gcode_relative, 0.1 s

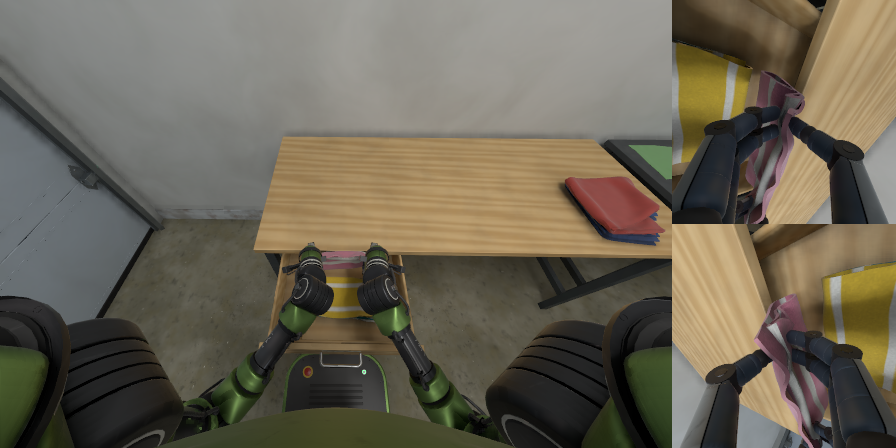R 443 -111 859, 50 0 -87, -85 20 -49, 4, tips 0 -10 143, 12 11 144, -12 11 145. L 442 68 860, 50 0 -87, 85 21 49, 5, tips 0 11 143, 12 -12 145, -12 -11 145. Base. Head 0 54. Camera 104 0 1534, 58 0 -81, 0 -100 0

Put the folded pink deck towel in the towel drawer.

T1 G91 G1 X-1.0 Y-0.1 Z-2.7 A0.0 B0.0 C0.0 S0.0
T2 G91 G1 X-0.1 Y0.0 Z-2.2 A0.0 B0.0 C0.0 S0.0
